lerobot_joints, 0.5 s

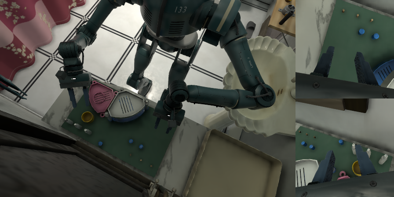R joints 37 26 -19 111 -135 81 2, 562 -145 216, 65 44 -62, 56 -83 0, 40. L joints 74 49 -75 119 -124 88 71, 489 192 164, 47 4 -88, 8 -100 0, 40. Torso joints 371. Base. Camera 655 178 899, -33 -13 -94, -45 89 3
{"right_j1.pos": 36.6, "right_j2.pos": 26.1, "right_j3.pos": -18.9, "right_j4.pos": 111.3, "right_j5.pos": -135.4, "right_j6.pos": 81.1, "right_j7.pos": 1.7, "right_grip.pos": 36, "left_j1.pos": 74.3, "left_j2.pos": 49.4, "left_j3.pos": -75.1, "left_j4.pos": 118.9, "left_j5.pos": -124.3, "left_j6.pos": 88.2, "left_j7.pos": 70.9, "left_grip.pos": 37, "t1.pos": 370.7, "forward.pos": 0.0, "left.pos": 0.0, "turn_left.pos": 0.0}

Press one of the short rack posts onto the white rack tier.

{"right_j1.pos": 45.4, "right_j2.pos": 17.3, "right_j3.pos": -30.6, "right_j4.pos": 92.9, "right_j5.pos": -150.9, "right_j6.pos": 85.9, "right_j7.pos": 15.3, "right_grip.pos": 36, "left_j1.pos": 71.6, "left_j2.pos": 61.7, "left_j3.pos": -73.1, "left_j4.pos": 117.0, "left_j5.pos": -121.6, "left_j6.pos": 80.0, "left_j7.pos": 60.4, "left_grip.pos": 37, "t1.pos": 369.3, "forward.pos": -0.2, "left.pos": 0.0, "turn_left.pos": 0.0}
